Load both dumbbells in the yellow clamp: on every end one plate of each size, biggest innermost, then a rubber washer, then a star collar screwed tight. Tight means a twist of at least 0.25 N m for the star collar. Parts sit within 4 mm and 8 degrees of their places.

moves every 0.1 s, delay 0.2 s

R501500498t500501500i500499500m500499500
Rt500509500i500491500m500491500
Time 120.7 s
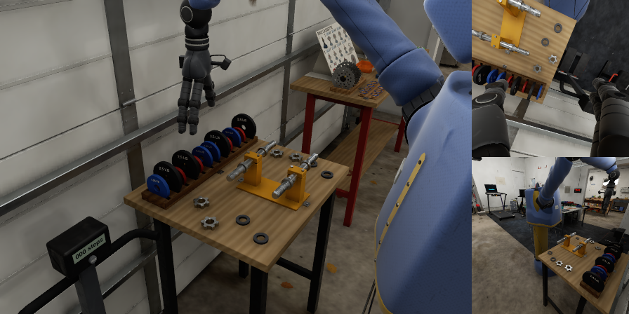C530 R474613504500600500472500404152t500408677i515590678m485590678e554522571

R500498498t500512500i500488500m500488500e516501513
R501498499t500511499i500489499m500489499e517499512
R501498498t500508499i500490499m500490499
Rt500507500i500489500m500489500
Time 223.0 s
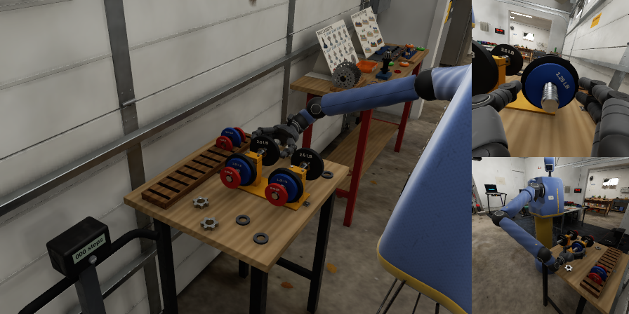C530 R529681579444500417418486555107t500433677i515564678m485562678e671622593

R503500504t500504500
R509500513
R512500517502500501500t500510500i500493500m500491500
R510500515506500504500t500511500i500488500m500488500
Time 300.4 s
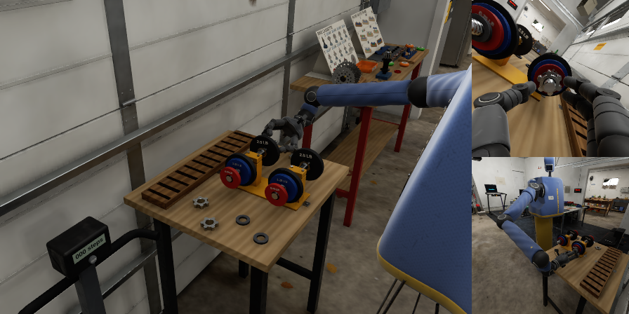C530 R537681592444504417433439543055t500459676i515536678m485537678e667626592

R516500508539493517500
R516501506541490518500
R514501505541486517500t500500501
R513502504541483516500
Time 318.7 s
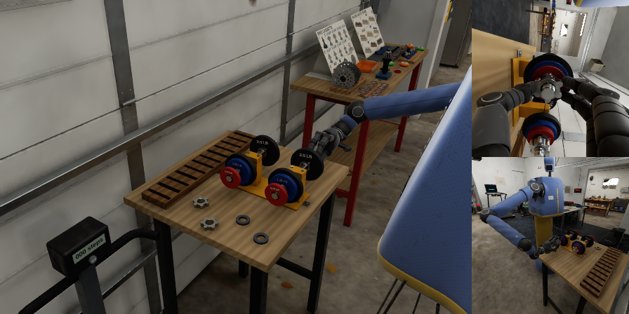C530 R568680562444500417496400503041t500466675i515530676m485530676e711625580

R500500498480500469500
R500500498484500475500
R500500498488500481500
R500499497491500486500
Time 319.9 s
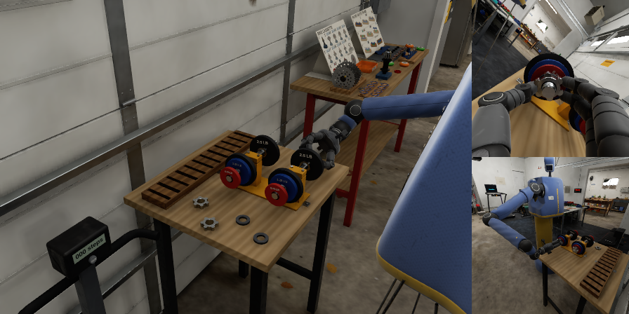C530 R567681562443500418439433542040t500467676i515529677m485529677e711631577

R502495496496499495500
hold
R502495496498499498500
hold
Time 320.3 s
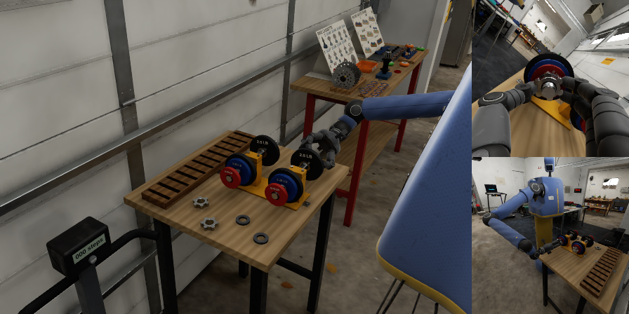C530 R567681562443500418436437544040t500467676i515529677m485529677e711632577

hold
R503495496497499495500
R503495496495499493500
R502495496496499494500
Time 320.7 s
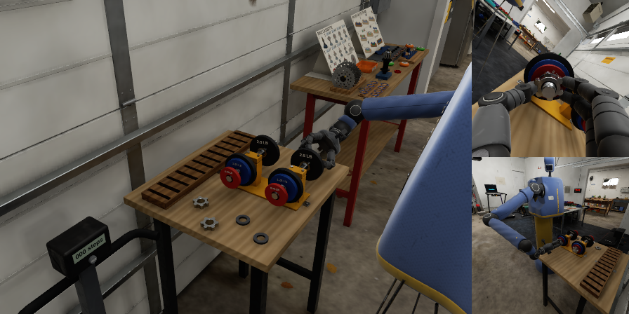C530 R567681562443500418436437544040t500467676i515529677m485529677e711631577

hold
hold
R502494496496500496500
R502494496494500493500
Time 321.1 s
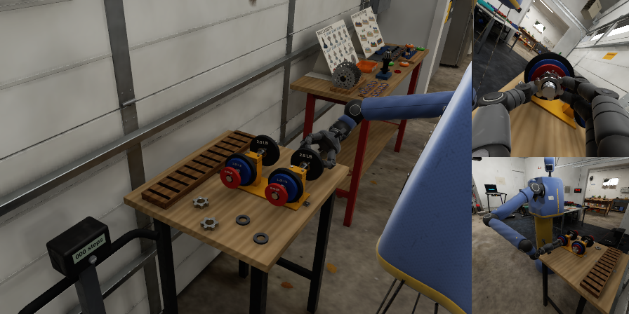C530 R567682562443501418433442546039t500467676i515529677m485528677e711632577

R502494496495499494500
hold
hold
R502494498t500514496i500491498m500494499
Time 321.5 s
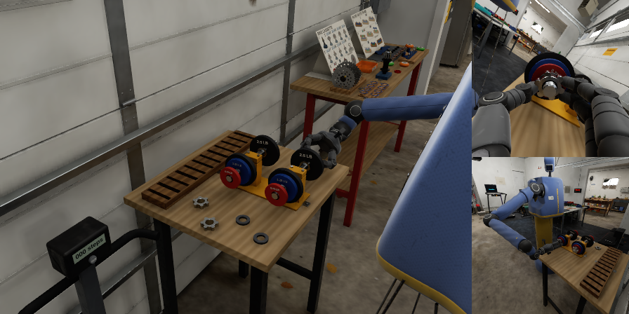C530 R567682562443500418430448548037t500467676i515528677m485525676e711633577

R503496499t500505499i500497500m500498500
Rt500499500i500501500m500501500
R503496500t500498500i500502500m500503500
R508496508t500497500i500503500m500503500
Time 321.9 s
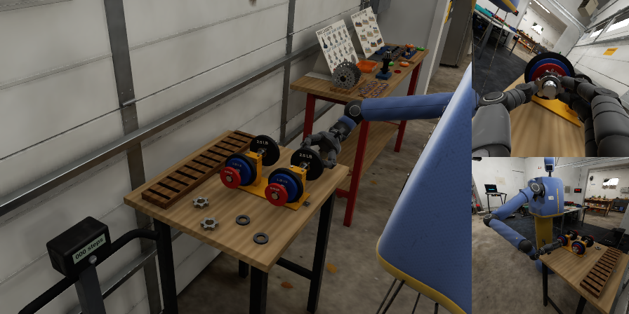C530 R567682562443500418430448548037t500467676i515529677m485525676e710633577

R513496517500500500500t500498499i500504499m500503499
R517492527501502505500t500492499i500510500m500512500
R517489530502504511500t500493500i500510501m500513501e507482504
R513487525503507516500e516487498
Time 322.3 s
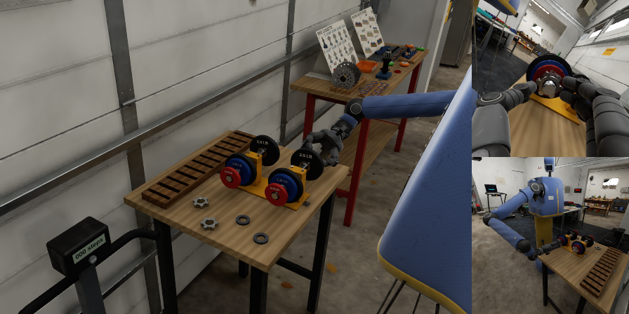C530 R571681568443500418430448549047t500462676i515533677m485530676e712629578

R508487517504509517500t500499501
R505487512505510518500
R504486512505510518500i500501500m500501501
R504487512505511518500
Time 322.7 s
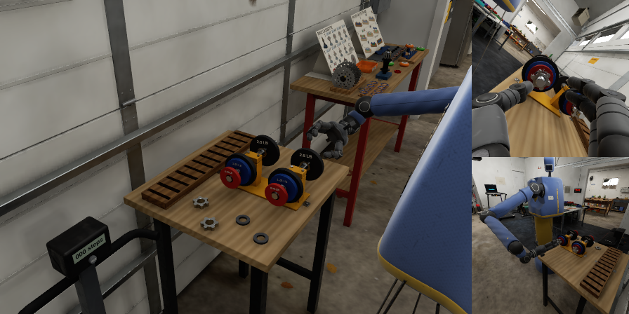C530 R576675579436491424448432552063t500456677i515542678m485542677e720628574

R503488511504511516500
R502489508504511515500
R501489506505512514500
R501490506505512514500
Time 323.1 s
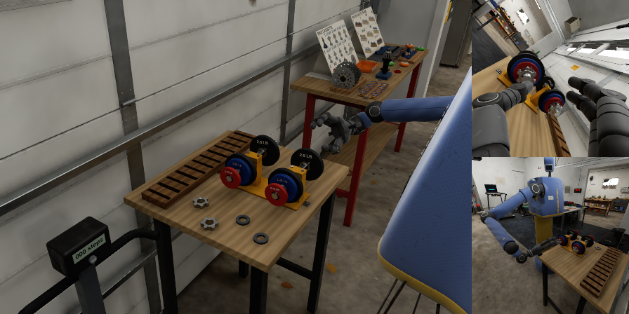C530 R578670585429480433473419552064t500456677i515542678m485543678e727635566

R502490507505512514500
R502489507504512514500
R502487508506515515500
R503485509508518516500
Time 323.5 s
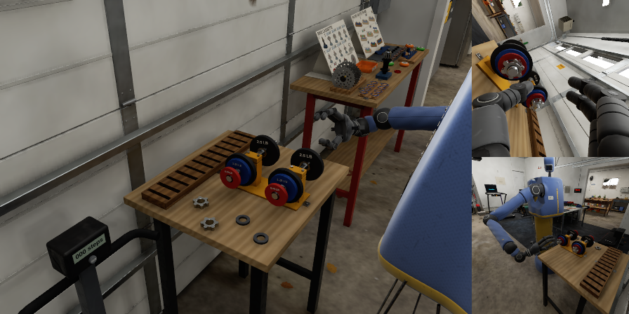C530 R579665588424472441495412548064t500456677i515542678m485543678e731641560

R504483510509521517500
R504480511509524519500
R506475513512531521500
R509470516514538522500
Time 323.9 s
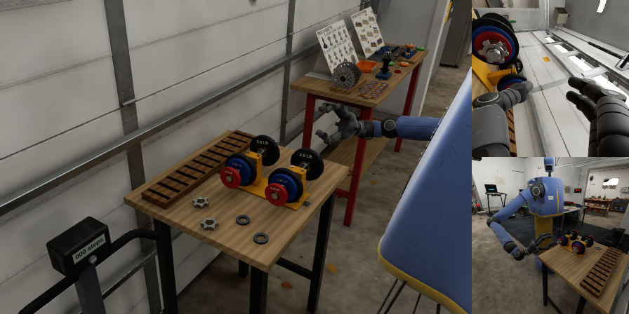C530 R580658593418459459529410532064t500456677i515542678m485542678e737656544

R514465518514542521500
R518463519513544519500
R522461520510544515500e491543443
R527460521507544513500e488539447
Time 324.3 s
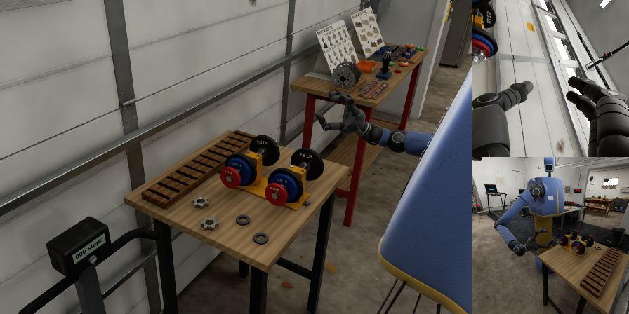C530 R585644601420441492559420489064t500456677i515542678m485542678e738673522

R535458522503541511500
R541459522498538510500
R546460521493533509500
R549461521490528510500
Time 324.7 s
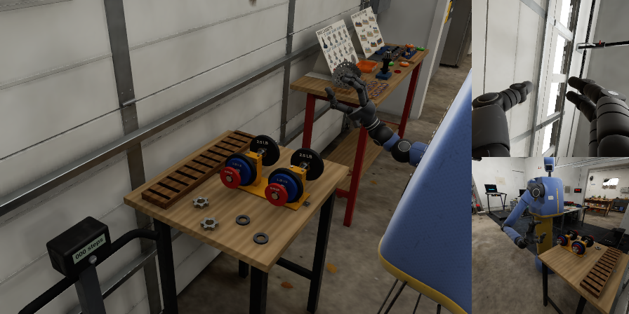C530 R596630610434430525554432450064t500456677i515542678m485542678e736682508

R551463520488523512500
R553466520486519514500e477522476
R554467519485517516500e473521483
R555468518485515519500e466522490
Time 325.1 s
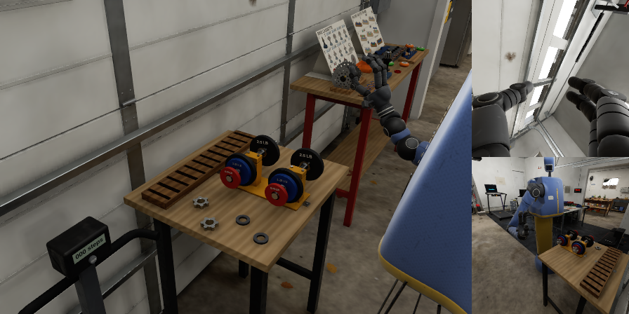C530 R620612621462428559539430440064t500456677i515542678m485542678e727693492

R556470517485514522500e457524497
R556471517486513525500e449524506
R556473516489513527500e440522516
R554475515491513528500e434518525
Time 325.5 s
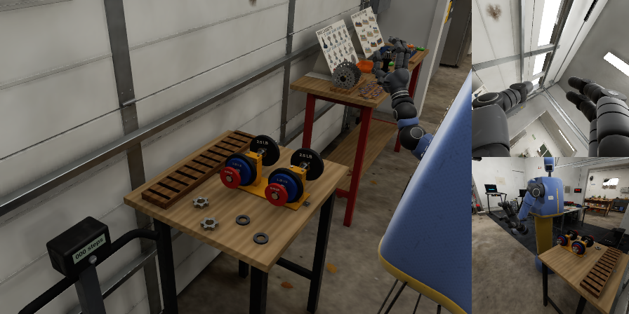C530 R645600630495437577546430446064t500456677i515542678m485542678e711703491

R548478513493512527500
R543480511495511525500
R540483510497510524500
R538484509499510524500
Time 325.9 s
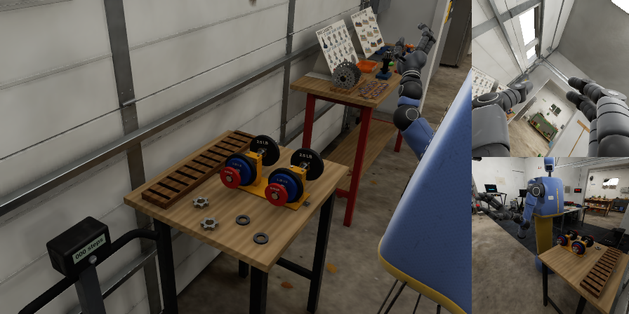C530 R668591636529450582561444444064t500456677i515542678m485542678e683708502

R536485509500511523500e442488547
R535485509501511523500
R536485508502511523500
R535486507503511523500
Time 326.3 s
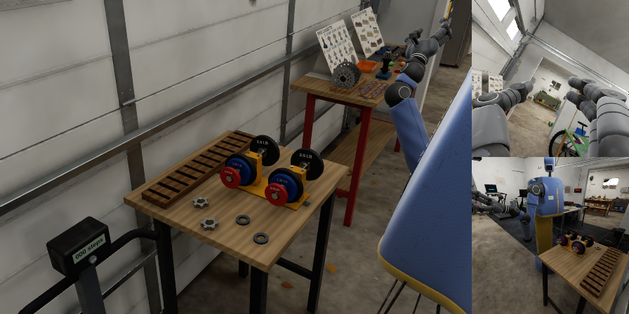C530 R686585641554464576567464435064t500456677i515542678m485542678e657705520

R535487507504512523500
R535488506505512523500
R535488505506512523500e465454554
R536489505506512524500e470449554
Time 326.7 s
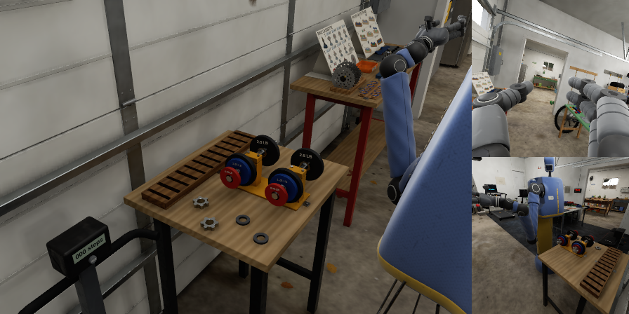C530 R700582644572478566565486425064t500456677i515542678m485542678e639695535

R535491503506512525500e472445553
R534494501507512526500
R532496498507511526500
R529501494507509528500
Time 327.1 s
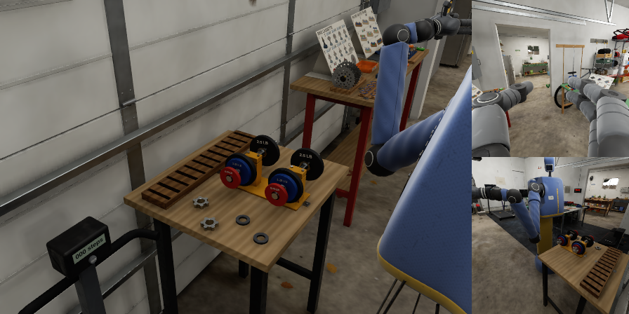C530 R717580646586502550549516415064t500456677i515542678m485542678e620670560

R525508489507507530500
R516512485506503529500
R507515483505500525500e479444523
R501516482504498522500e471444516
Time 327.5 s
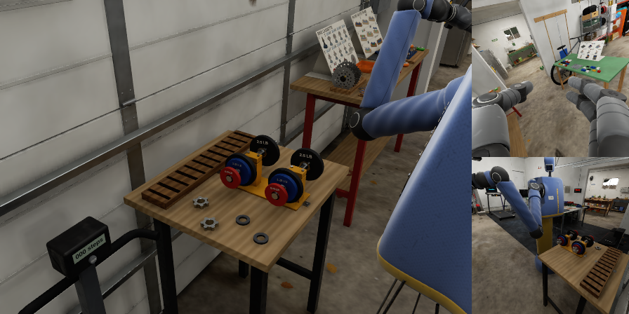C530 R729583643585532542527541413064t500456677i515542678m485542678e608643576

R497518482503497520500e470439513
R493519481502496519500e474436511
R491520480501496518500e478436509
R490521479500495517500e483432508
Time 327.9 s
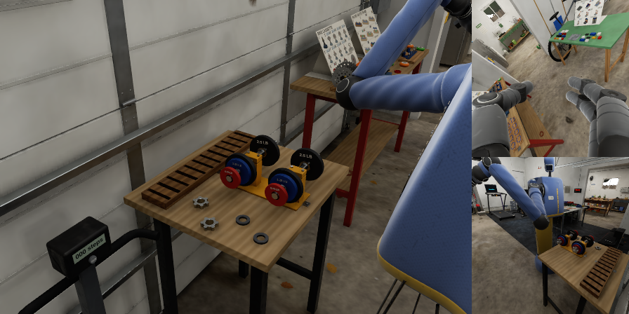C530 R729590637572551547517552416064t500456677i515542678m485542678e595624579

R488522479500495517500e491430508
R486523478499496517500e498427507
R484524478498496517500e505427507
R484524478497496517500e514428508
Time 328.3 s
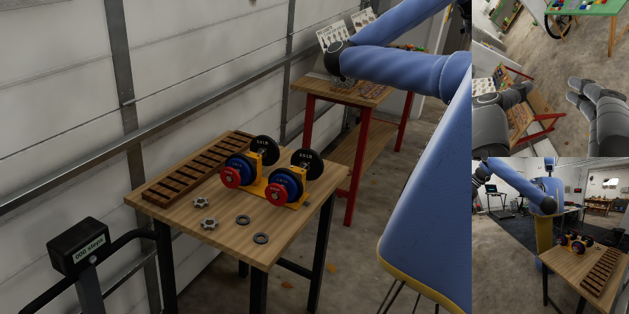C530 R723601629551567553509558419064t500456677i515542678m485542678e580585580

R482526476495496517500e519430507
R479529475494496518500e526432507
R478529475494497517500e531439506
R482522479494498513500e531452506
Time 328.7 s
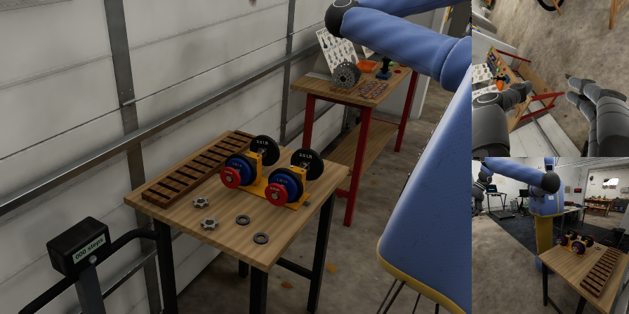C530 R715612620530579553500555417064t500456677i515542678m485542678e581553578

R488515485494498509500e526467507
R494507492
hold
hold
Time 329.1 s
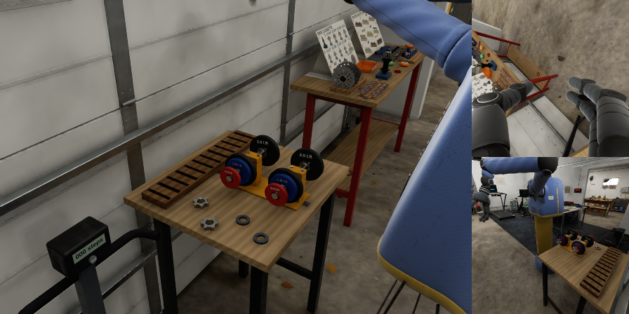C530 R708621613514586548494549413064t500456677i515542678m485542678e586535575

hold
hold
hold
hold
